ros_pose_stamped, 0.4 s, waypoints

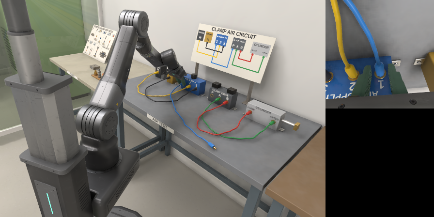R 762 -135 49, 49 -26 -83, 47 88 0, 28. Base. Camera -554 -466 603, 83 28 -48, 34 -94 4
pose: {position: {x: 0.7623, y: -0.1354, z: 0.0493}, orientation: {x: 0.230, y: 0.929, z: -0.069, w: 0.282}}
gripper: {position: 0.0281}
base: {forward: 0.0000, left: 0.0000, turn_left: 0.000}

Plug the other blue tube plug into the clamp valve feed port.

pose: {position: {x: 0.7169, y: -0.1327, z: 0.0904}, orientation: {x: 0.265, y: 0.919, z: -0.080, w: 0.280}}
base: {forward: 0.0001, left: 0.0000, turn_left: 0.000}
